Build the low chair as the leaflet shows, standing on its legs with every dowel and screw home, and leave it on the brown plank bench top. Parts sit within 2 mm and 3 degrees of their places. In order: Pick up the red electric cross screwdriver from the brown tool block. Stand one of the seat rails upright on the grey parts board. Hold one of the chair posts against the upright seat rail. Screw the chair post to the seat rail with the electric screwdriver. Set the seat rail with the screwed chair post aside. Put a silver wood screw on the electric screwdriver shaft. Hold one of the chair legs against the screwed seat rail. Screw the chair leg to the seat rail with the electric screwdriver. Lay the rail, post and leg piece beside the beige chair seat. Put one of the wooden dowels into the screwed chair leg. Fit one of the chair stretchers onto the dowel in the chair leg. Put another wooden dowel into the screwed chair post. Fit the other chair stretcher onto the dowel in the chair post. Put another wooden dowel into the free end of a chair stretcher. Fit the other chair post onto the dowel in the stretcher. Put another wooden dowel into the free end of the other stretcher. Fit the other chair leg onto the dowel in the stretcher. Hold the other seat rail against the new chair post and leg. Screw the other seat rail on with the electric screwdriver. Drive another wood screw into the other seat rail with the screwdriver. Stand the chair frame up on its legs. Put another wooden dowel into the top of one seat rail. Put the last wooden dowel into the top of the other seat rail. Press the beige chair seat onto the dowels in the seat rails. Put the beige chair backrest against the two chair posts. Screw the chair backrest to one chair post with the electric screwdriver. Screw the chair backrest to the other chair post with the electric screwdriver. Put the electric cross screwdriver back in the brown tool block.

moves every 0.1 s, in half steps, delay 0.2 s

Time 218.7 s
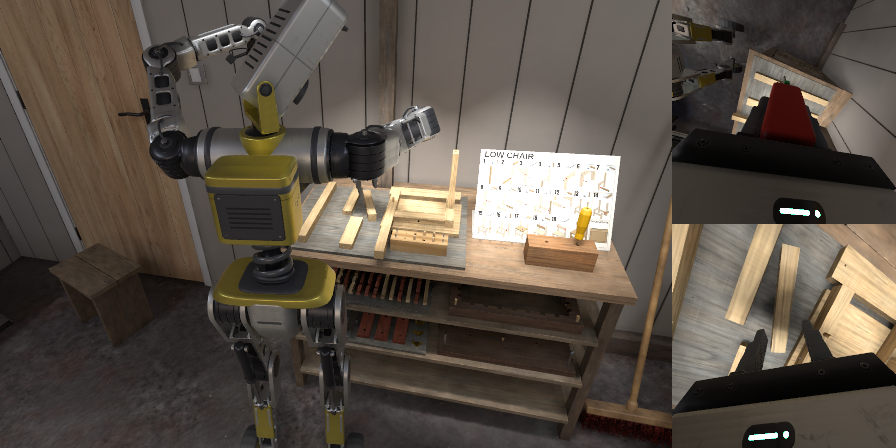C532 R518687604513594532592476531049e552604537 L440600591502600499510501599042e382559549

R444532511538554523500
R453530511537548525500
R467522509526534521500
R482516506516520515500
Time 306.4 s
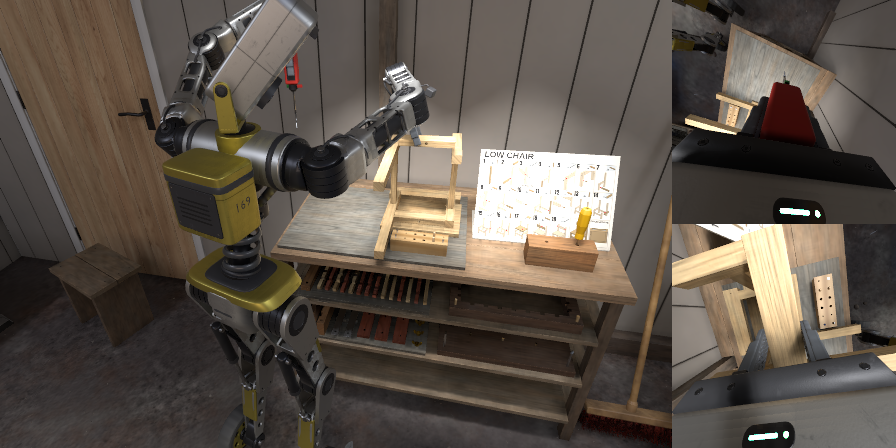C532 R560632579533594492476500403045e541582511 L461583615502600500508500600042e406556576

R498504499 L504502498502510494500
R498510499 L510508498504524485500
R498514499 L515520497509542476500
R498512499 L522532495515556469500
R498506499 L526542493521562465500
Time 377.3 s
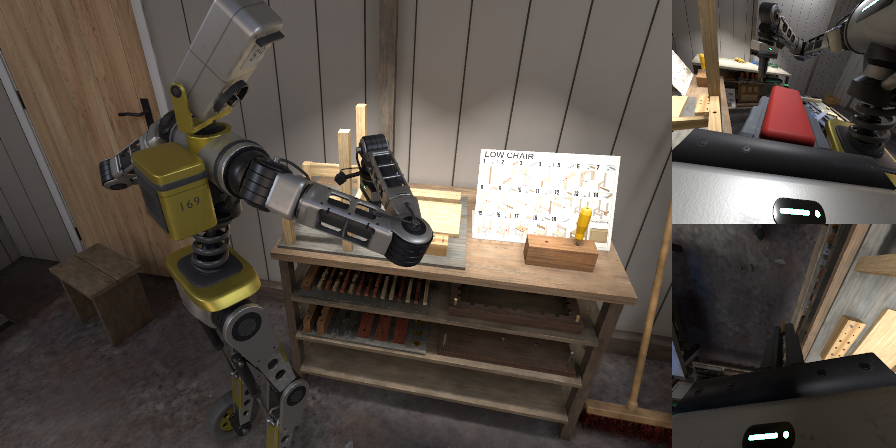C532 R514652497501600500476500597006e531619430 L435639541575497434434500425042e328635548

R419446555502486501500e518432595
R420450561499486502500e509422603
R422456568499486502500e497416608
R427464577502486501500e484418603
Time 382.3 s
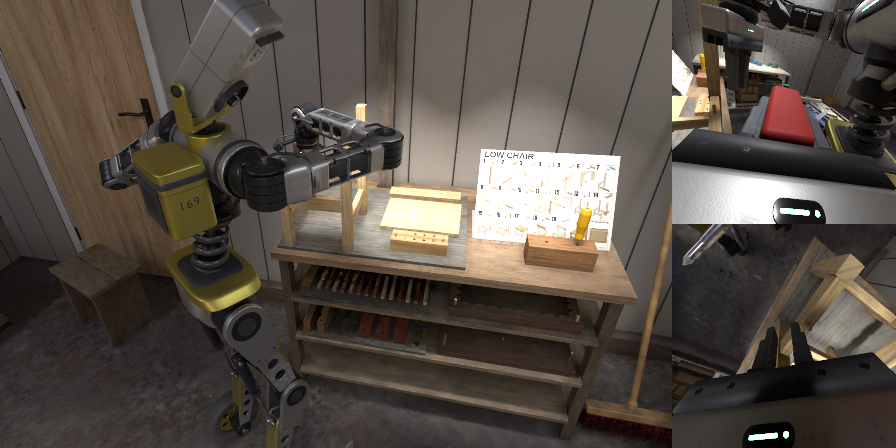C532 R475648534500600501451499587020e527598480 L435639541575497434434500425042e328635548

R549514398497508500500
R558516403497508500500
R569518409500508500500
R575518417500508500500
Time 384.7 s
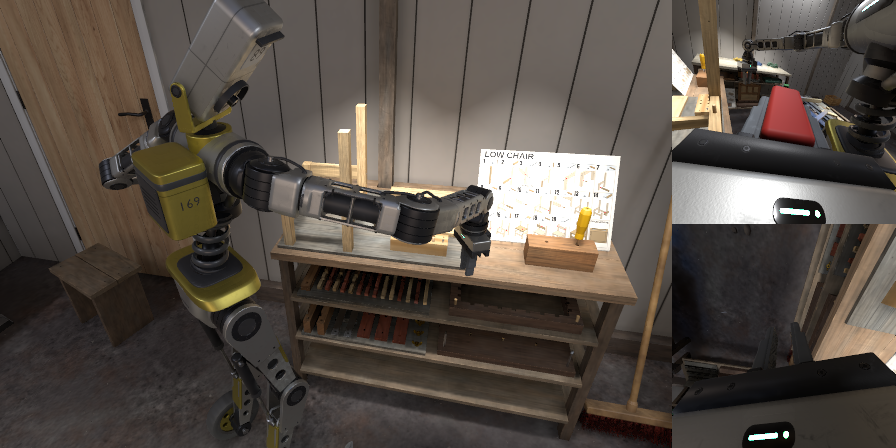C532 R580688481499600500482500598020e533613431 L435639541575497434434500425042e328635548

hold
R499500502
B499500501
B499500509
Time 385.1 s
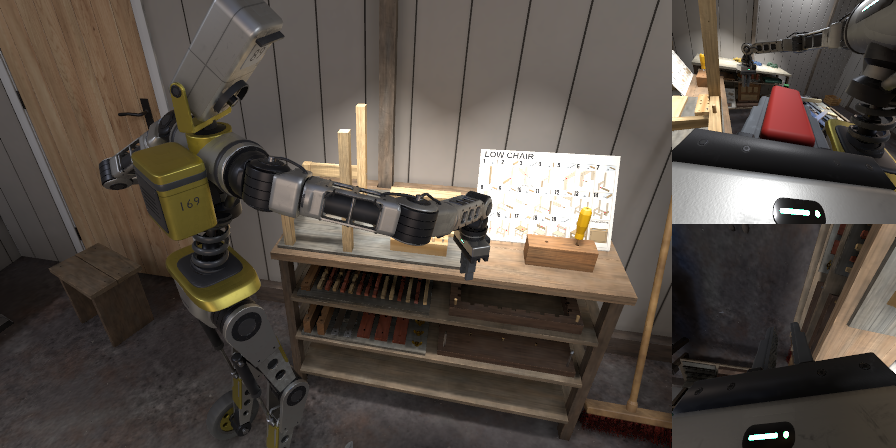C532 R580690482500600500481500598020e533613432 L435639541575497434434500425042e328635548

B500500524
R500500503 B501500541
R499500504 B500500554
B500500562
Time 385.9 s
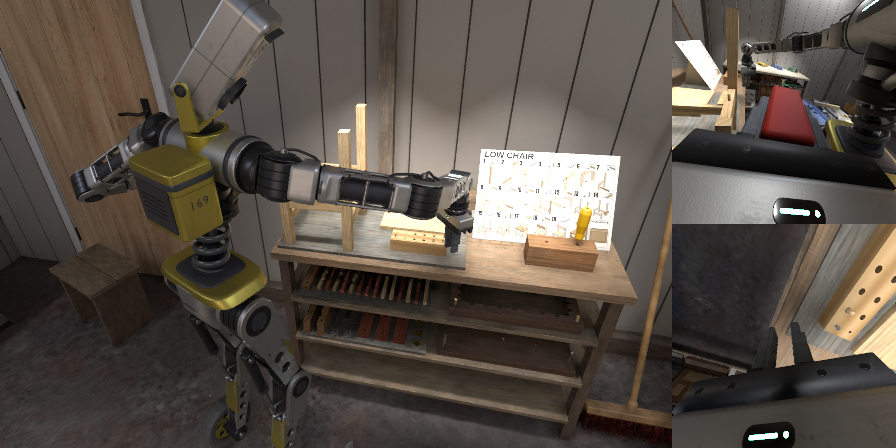C532 R573690525500600500456500590020e541613464 L419639543590497456456500410042e314635522

R501500498 B500500528
B500500512
R501500496
hold
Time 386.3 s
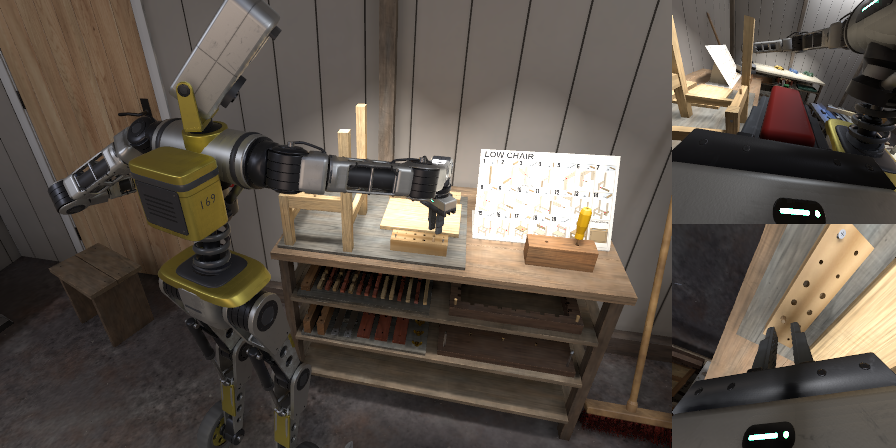C532 R568690540500600500448500586020e542613476 L413639543593497464464500407042e310635513

hold
L500498500
hold
hold
hold
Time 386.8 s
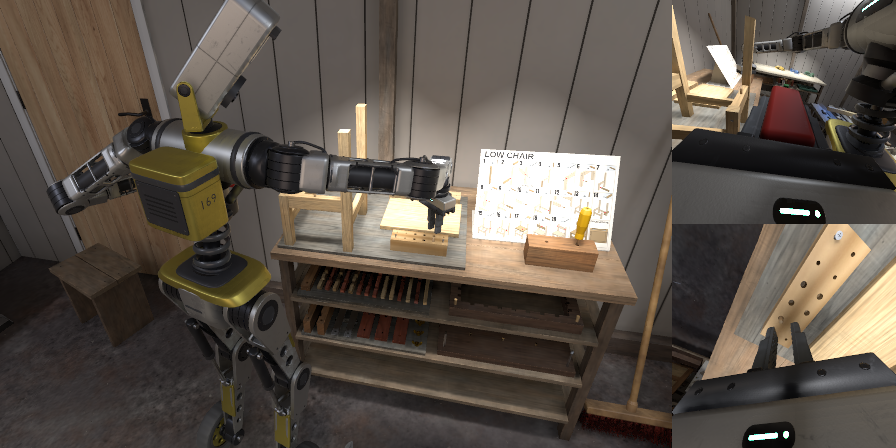C532 R569690539500600500448500586020e542613475 L413639543593497464464500407042e310635513

R501504496500502500500
R503508493
R502506494
hold
hold
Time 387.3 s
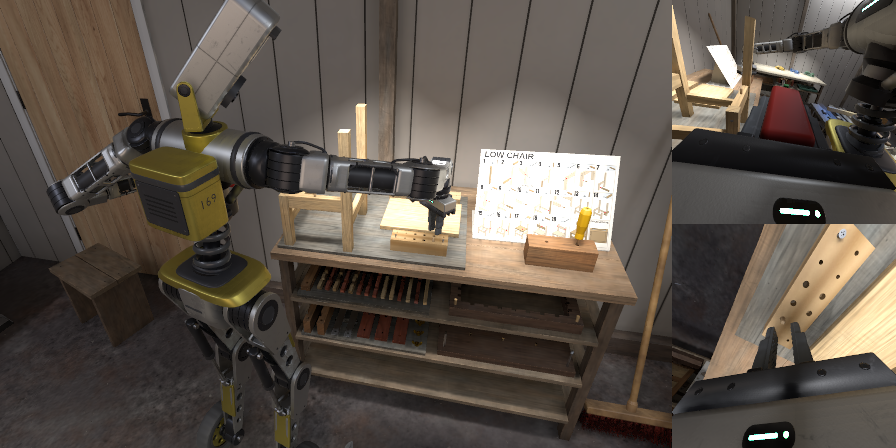C532 R569691538500600500449500586020e543613475 L413639543593497464464500407042e310635513

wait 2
R498512499498502499500
R498524499
R498528499
R500526500
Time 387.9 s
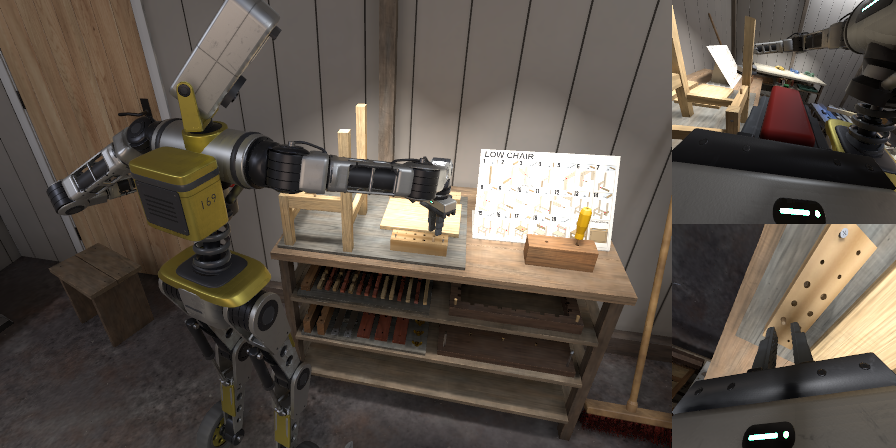C532 R569693538500600500450500587020e542614475 L413639543593497464464500407042e310635513

R500520500
R500516500
hold
R500502500
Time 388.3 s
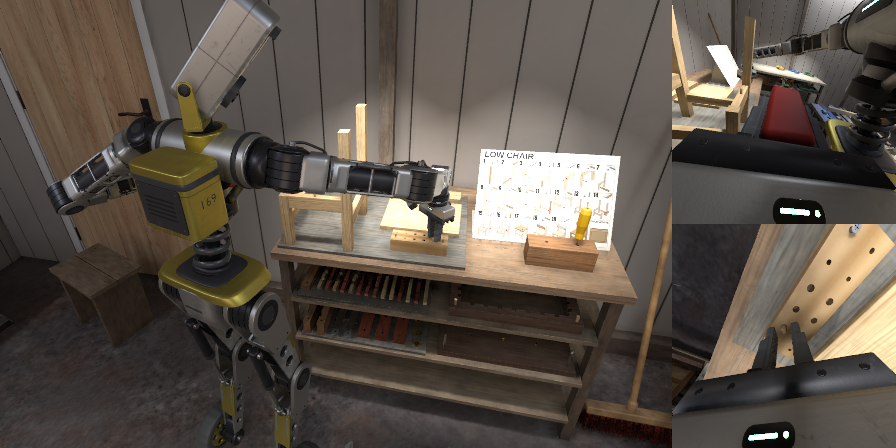C532 R569698538500600499450501587020e541617477 L413639543593497464464500407042e310635513

R500500500500500500480
hold
hold
hold
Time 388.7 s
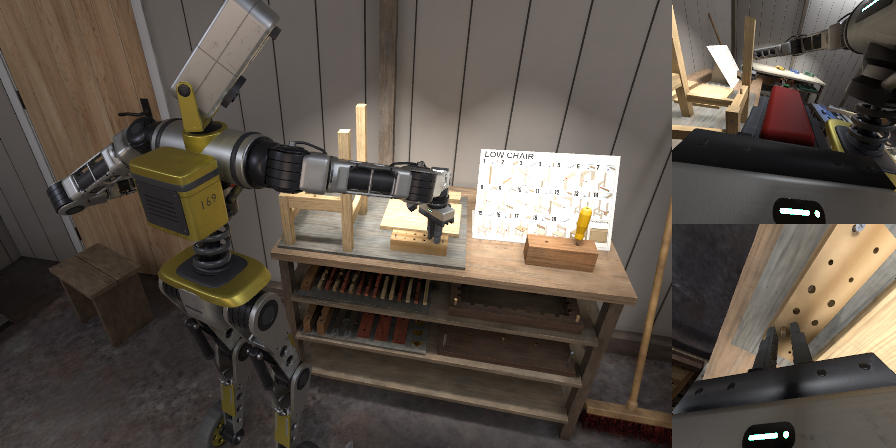C532 R569699538500600500450500587007e541617477 L413639543593497464464500407042e310635513

hold
hold
R500488500
R500474500
R500460500
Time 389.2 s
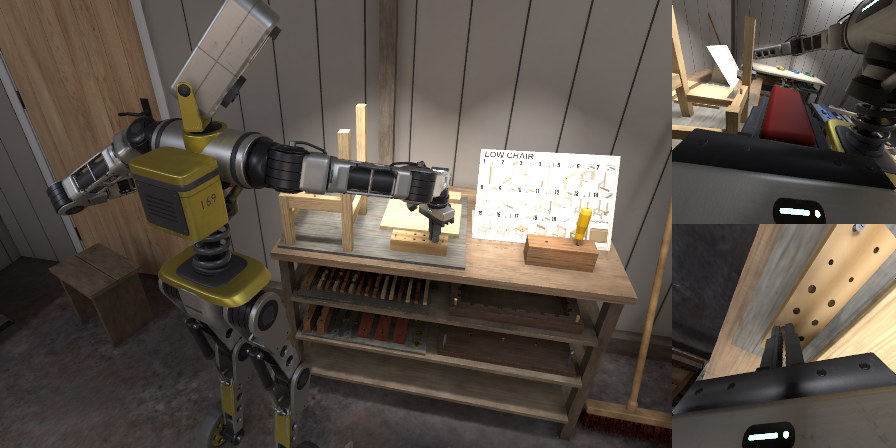C532 R569698538500600499450501586006e541616476 L413639543593497464464500407042e310635513

R498456499
R496456499
R489460494
R478454492
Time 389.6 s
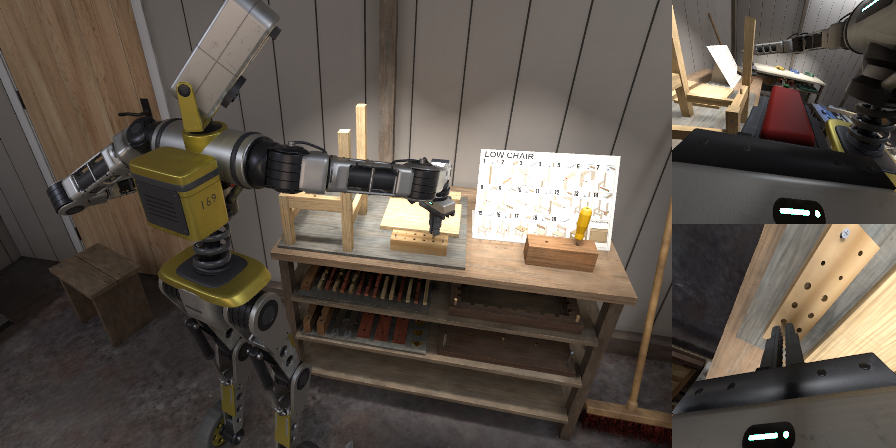C532 R569690538500600500450501587006e543612473 L413639543593497464464500407042e310635513

R472446490
R469438488
R467438486
R466436488
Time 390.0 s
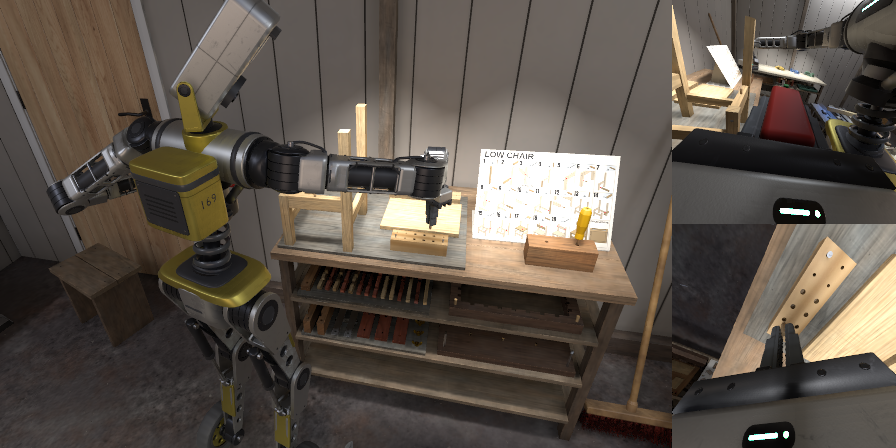C532 R564679536501600500450501586006e544607467 L413639543593497464464500407042e310635513

R466436488
R466438488
R466438488
R466436488
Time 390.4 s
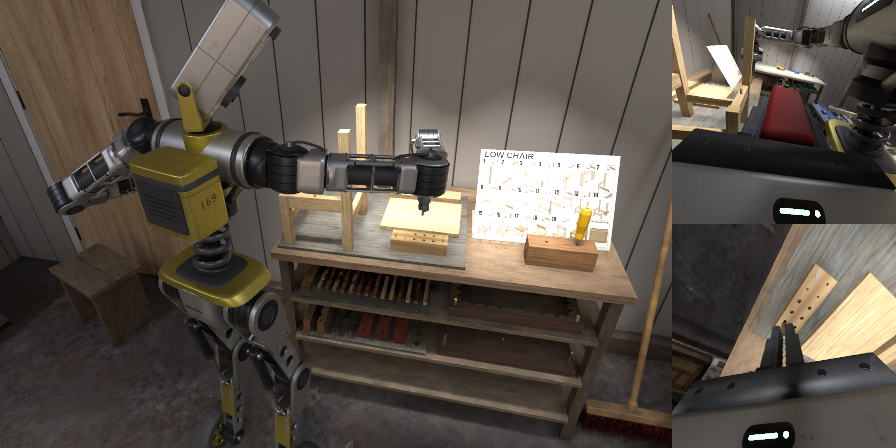C532 R556664533501600500450500586006e545603461 L413639543593497464464500407042e310635513

R467436486
R467438486
R466438488
R466436488
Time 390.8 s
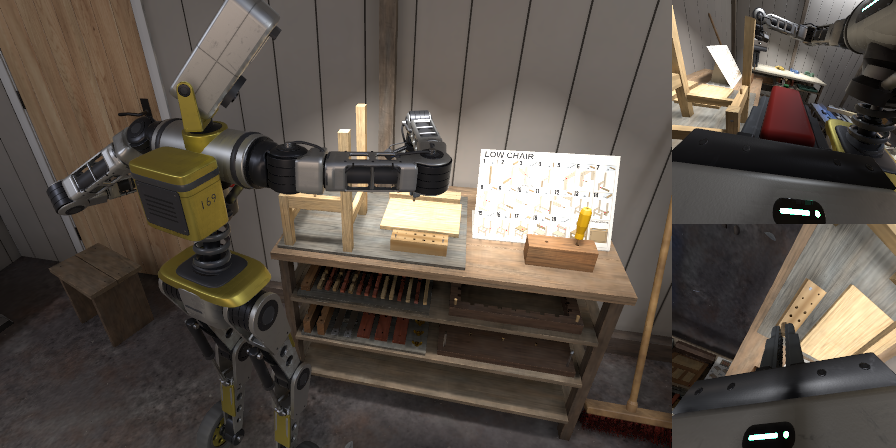C532 R549650530501600500450500586006e545599458 L413639543593497464464500407042e310635513

R466436488e498478496
R466438488e499476494
R469440488
R475450490
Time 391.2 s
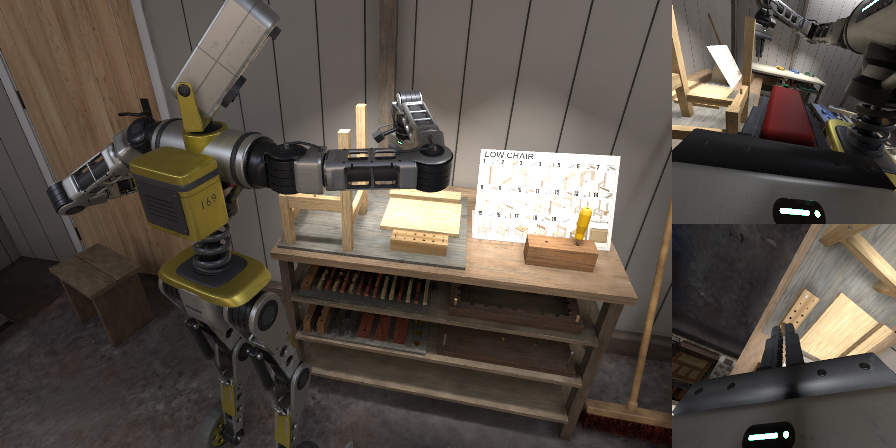C532 R541636527501600500450500587006e545595457 L413639543593497464464500407042e310634513

R481466495
R490482497
hold
hold
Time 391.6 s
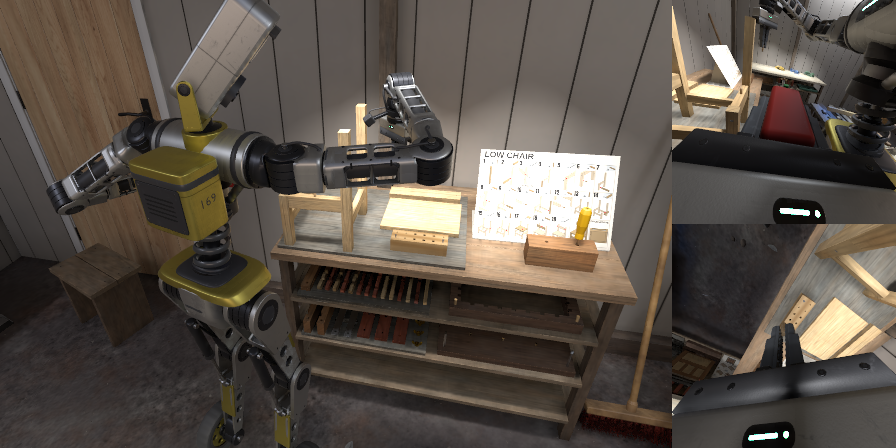C532 R536626525500600500450501586006e545593457 L413639543593497464464500407042e310634513

hold
B500500503
B500500513
B500500527
R499500502 B500500540
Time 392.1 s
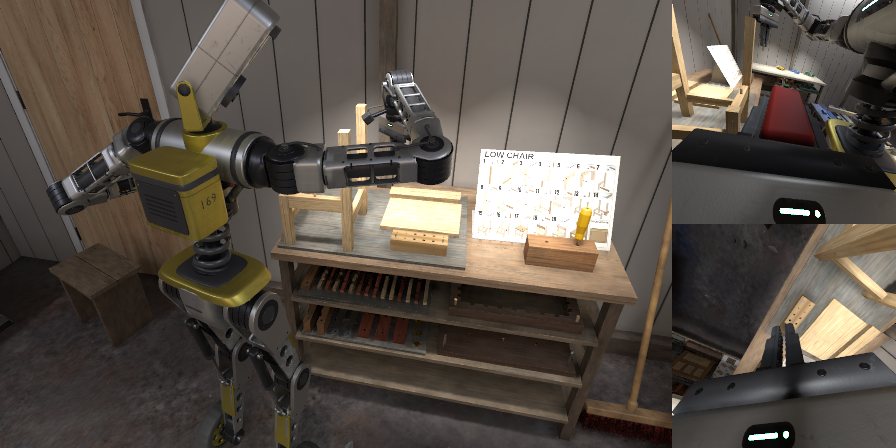C532 R536626526500600500449501586006e545593459 L412639543594497465465500406042e310634511

R497500503 B500500551
B500500560
B500500567
L498498499 B500500572
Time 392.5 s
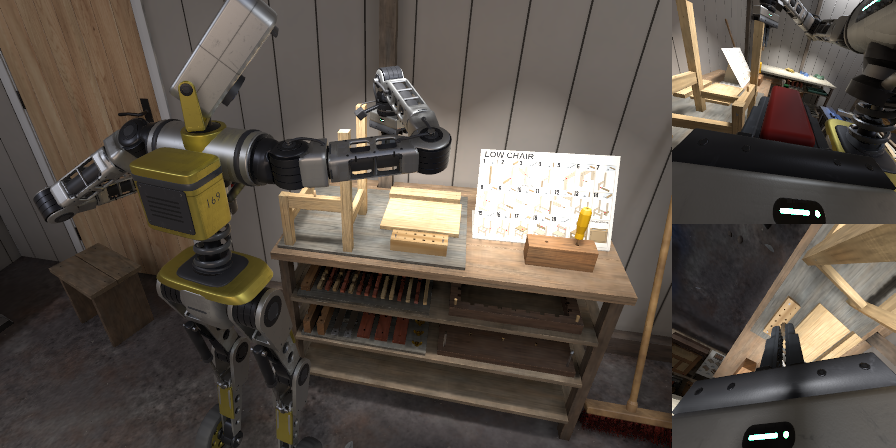C532 R527626545500600499436501577006e547593479 L402639542598497480480500402042e306634495

B500500573
B500500570
L500500500 B500500565
B500500558
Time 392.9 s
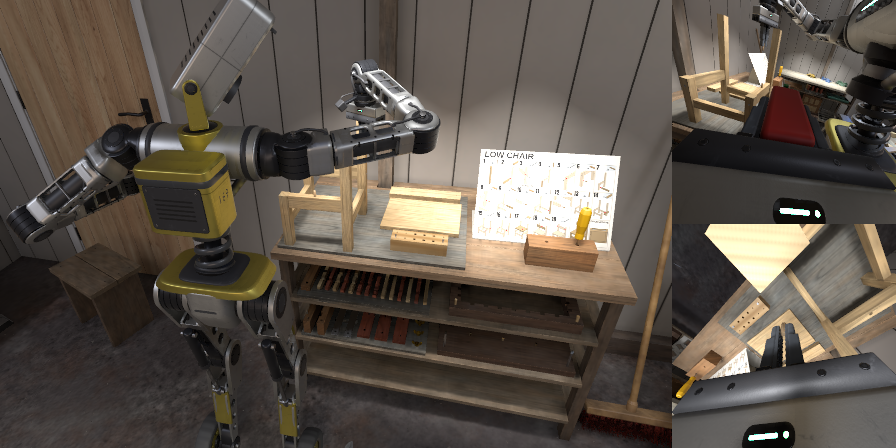C532 R512626565500600499422501563006e544593508 L391639538600497499499500400042e306634470

B500500549
B500500537
L502498501 B500500524
R503500500502500501500 B500500510
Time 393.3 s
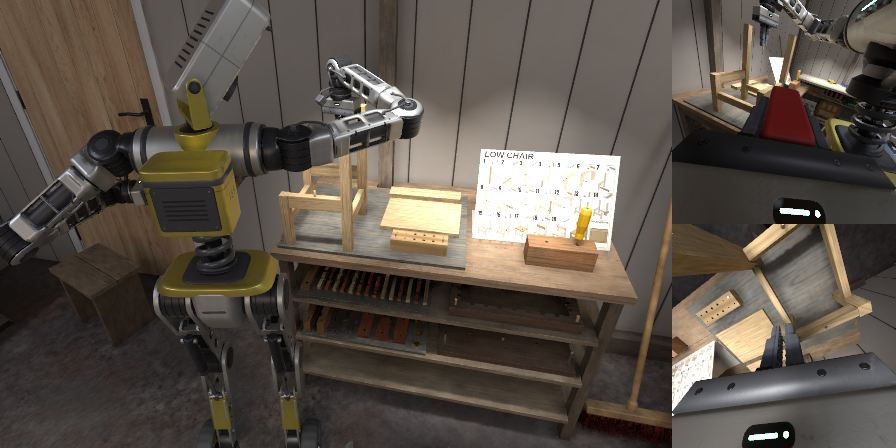C532 R496626580501600499413501549006e538592527 L381639533599497516516500401042e309634453

L503498500
hold
hold
hold
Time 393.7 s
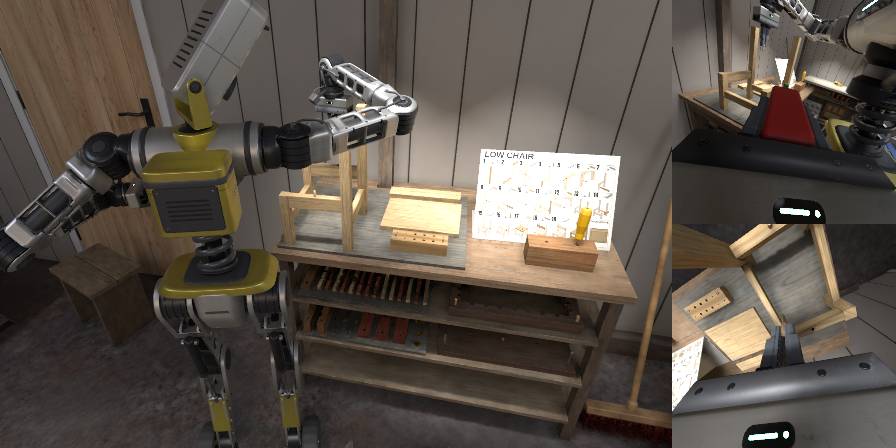C532 R494626582500600500412500547006e538593529 L380639532598497519519500402042e309634452

R504488501494504495500
R507480503487506487500
R509488515478510477500e468472549
R509500523470514470500e456446554
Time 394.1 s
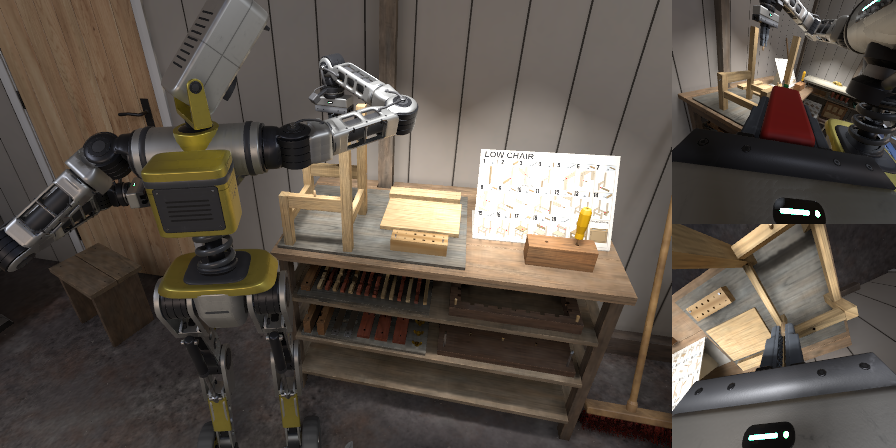C532 R495624583504600496413506549006e536591532 L380639532598497519519500402042e309634452

R512510533471514469500e445434555
R508534553479506472500e434446559
R502560574488494480500e427462562
R493580582504478501500e450490542
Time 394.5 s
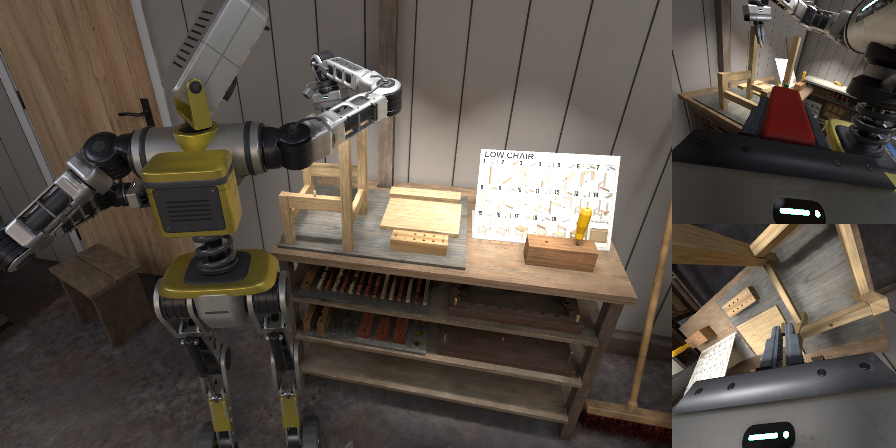C532 R497626589522594476421532552006e523580545 L380639532598497519519500402042e309634452

R482590576521466525500
R476588561530462540500
R476578545529464544500
R483560527521474535500
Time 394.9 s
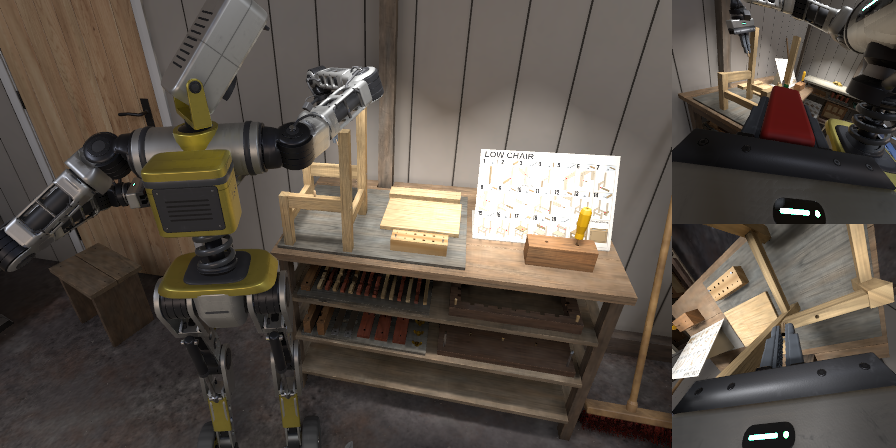C532 R494643605520597485411525539006e519582550 L380639532598497519519500402042e309634451

R489540514512486520500
R493520505505494509500
hold
R500500497502500501500
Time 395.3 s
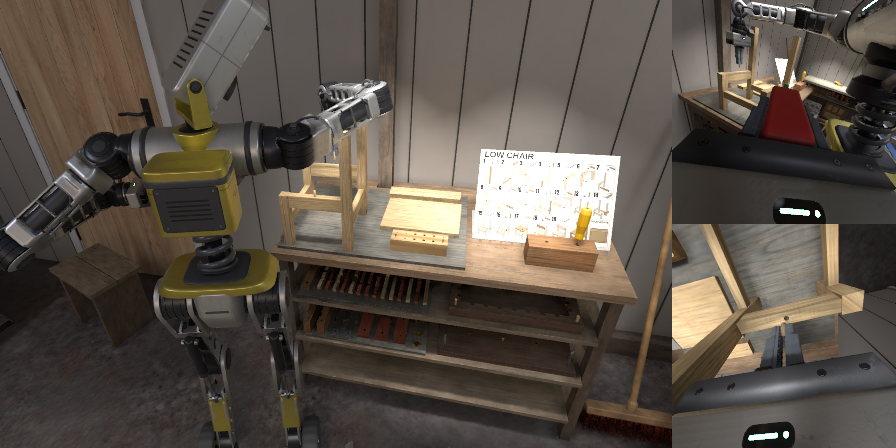C532 R491654611501600499403501526006e523588548 L380639532598497519519500402042e309634451

hold
R500500500
hold
hold
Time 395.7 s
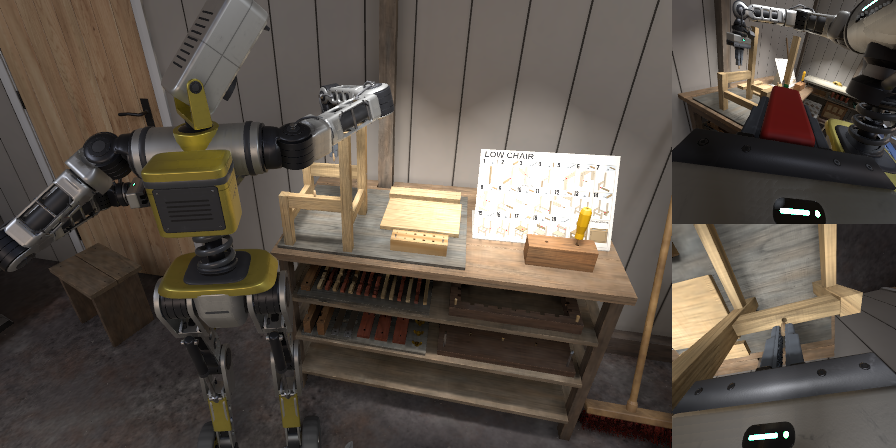C532 R491654611500600500403500525006e524588547 L380639532598497519519500402042e309634452

hold
R500510500
R499520502
R499524502
R500522500
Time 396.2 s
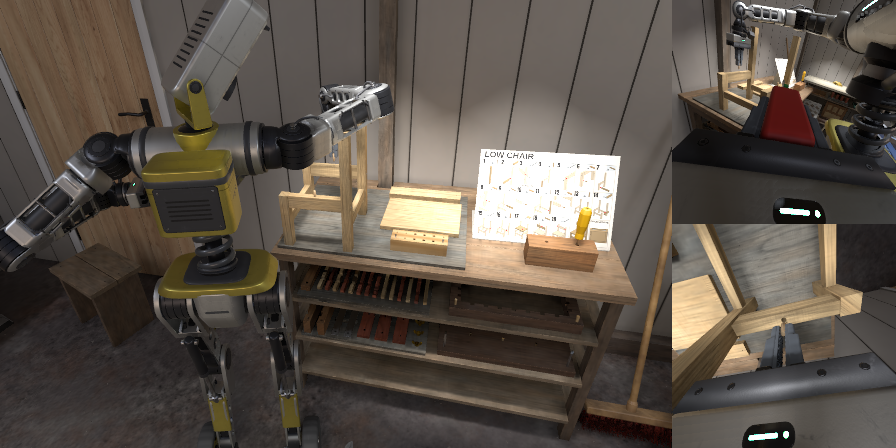C532 R491656611500600500403500525006e523589548 L380639532598497519519500402042e309634452

R501518498
R500518500
R500524500
R498526499
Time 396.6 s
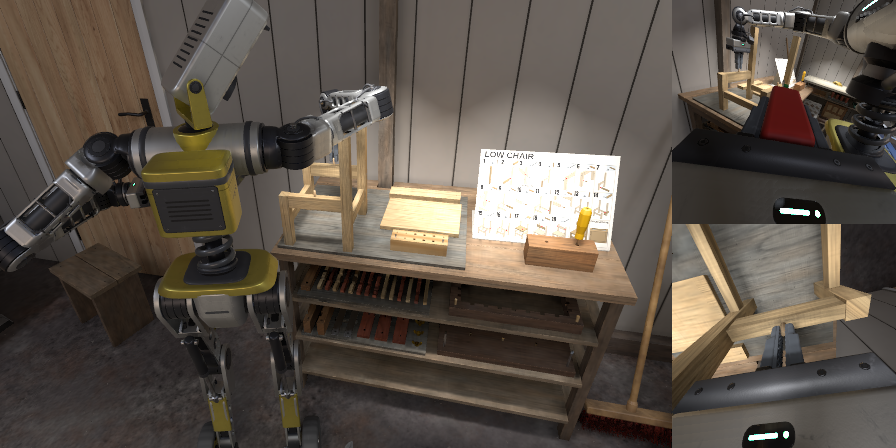C532 R491660611500600500403500525006e523591548 L380639532598497519519500402042e309634452

R500524497
hold
R501522498
hold
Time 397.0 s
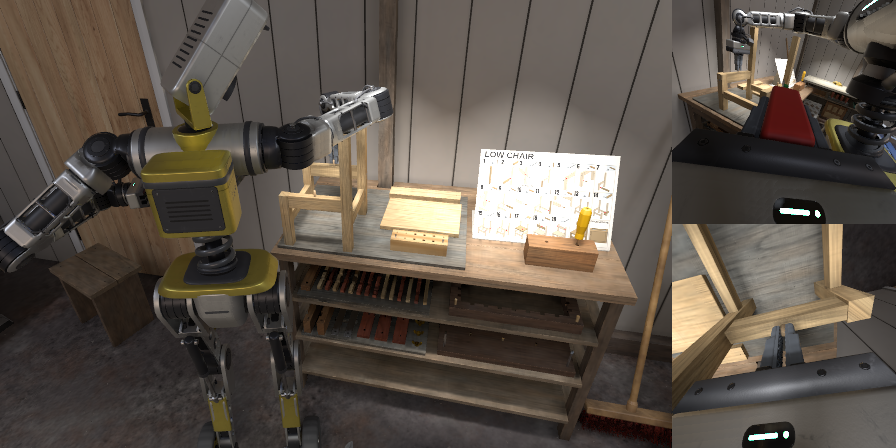C532 R491661611500600501403500525006e523591548 L380639532598497519519501402042e309634452

hold
R500510500
R500502500500500500514
R500500500
hold
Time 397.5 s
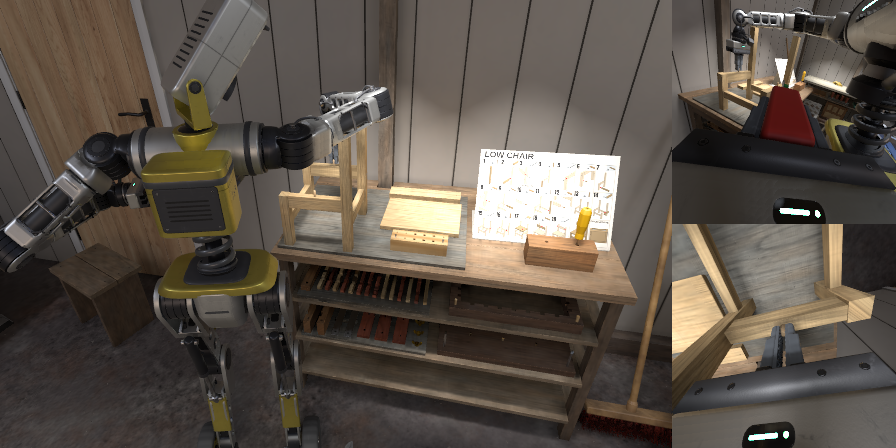C532 R491661611500600501403500525020e523591548 L380639532598497519519500402042e309634451

hold
hold
R500500500
R500498500
R498486499
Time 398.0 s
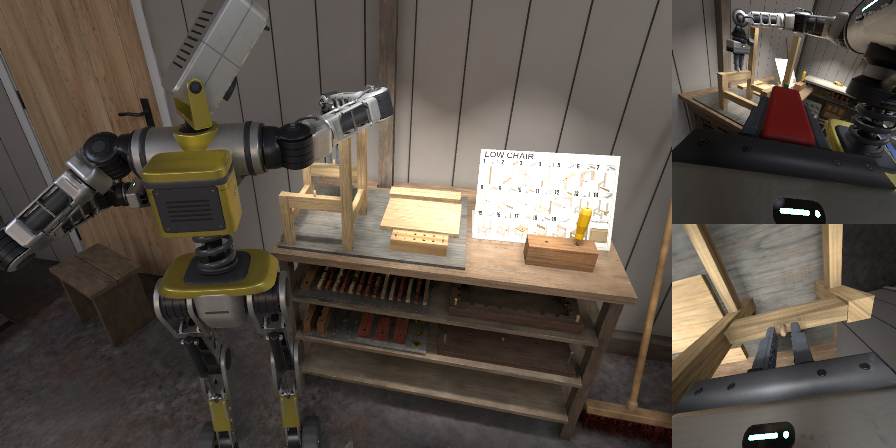C532 R491661611500600501403500525020e524591548 L380639532598497519519500402042e309634451

R498470499
R500452500
R500440497500504500500
R491442485500518500500
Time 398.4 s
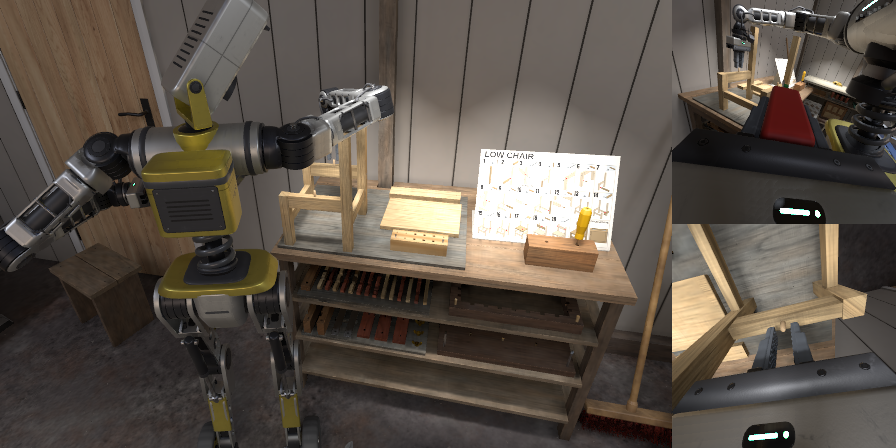C532 R491655611500600501403500525020e524589547 L380639532598497519519500402042e309634451

R484450472500534500500
R475466454500552500500
R465482438499564502500
R457496432499570502500
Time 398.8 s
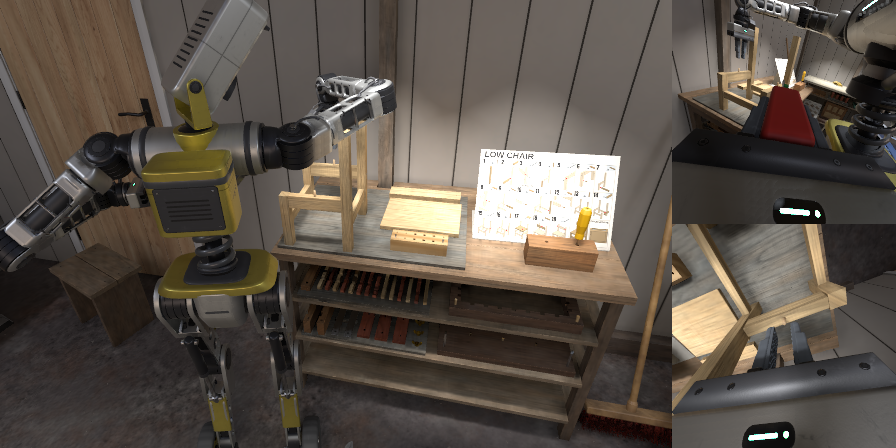C532 R487644605500600501413500549020e526585543 L380639532598497519519500402042e309634452

R455504432499574502500
R453512434499574502500e507492488
R452518435499572502500
R456522443497568500500
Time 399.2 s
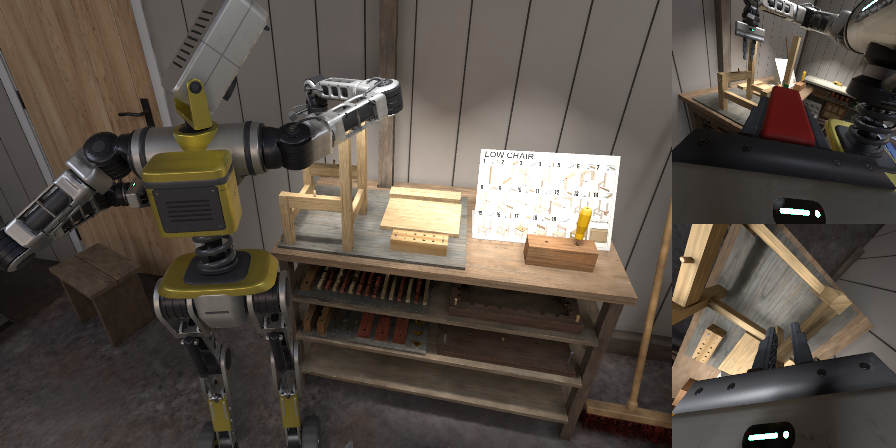C532 R477644590500600501451499587020e529584539 L380639532598497519519500402042e309634452

R464526455497560500500
R476524470499542502500
R487518484500526500500
R494510495500512500500
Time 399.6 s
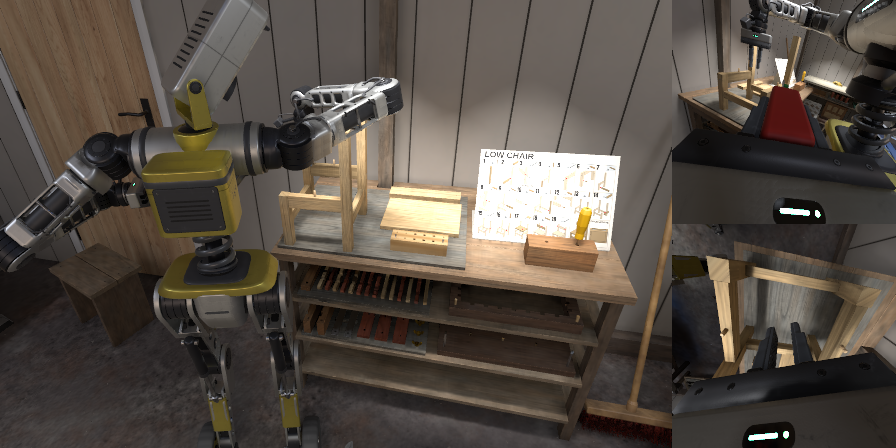C532 R469649580500600500492500600020e529584540 L380639532598497519519500402042e309634451

R498504499
hold
hold
hold
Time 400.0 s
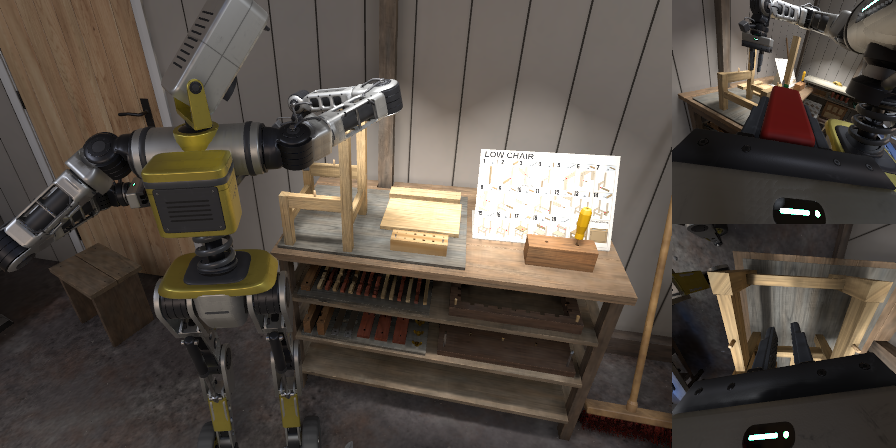C532 R469651579500600500497500600020e529584540 L380639532598497519519500402042e309634451

B500500508
B500500522
R497500500 B500500537
B500500549
B500500559
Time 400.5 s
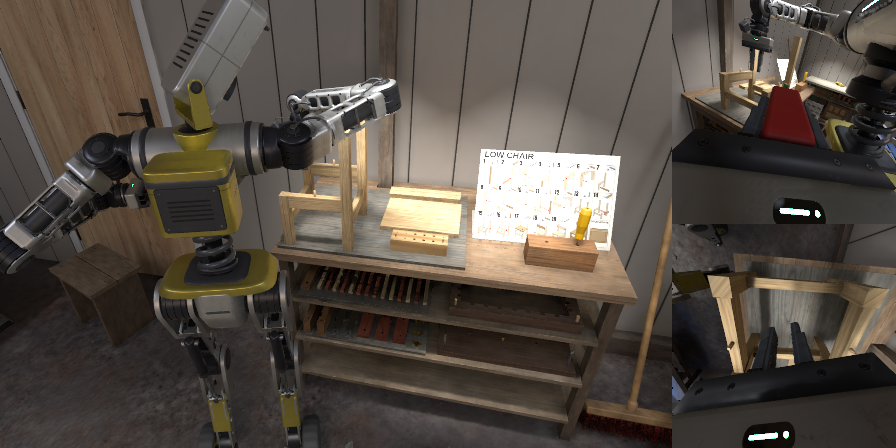C532 R464651581500600500492500600020e525584547 L378639530597497523523500403042e311634445

B500500566
B500500570
R499500502 L498500499 B500500570
B500500566
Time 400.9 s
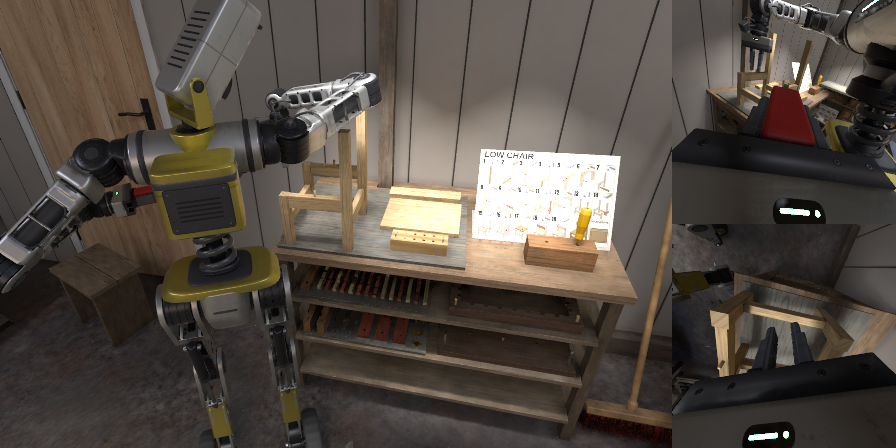C532 R444651588500600500474500597020e509584568 L369639522591497541541500409042e320634425

B500500559
R501500498 B500500549
L502498501 B500500536
R503500500 B500500521
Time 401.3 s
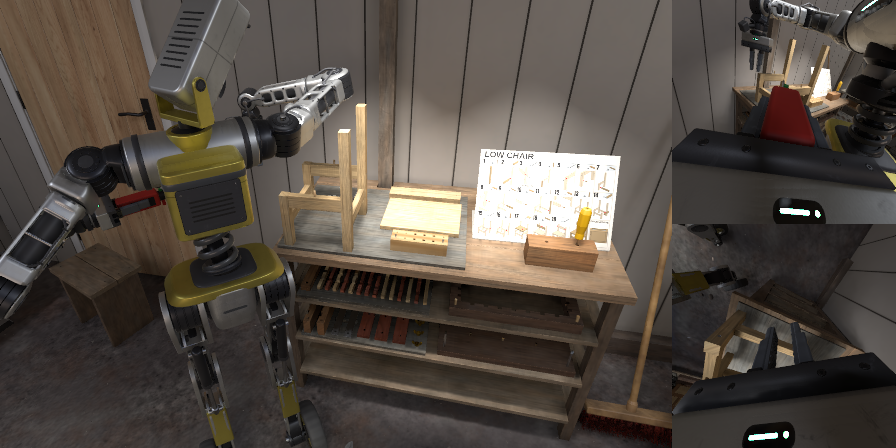C532 R423651592500600500456500590020e492584583 L362639512581497558558500419042e332634408

B499500508
R503500500 L502498501 B493500504
B483500507
L503498497 B473500513
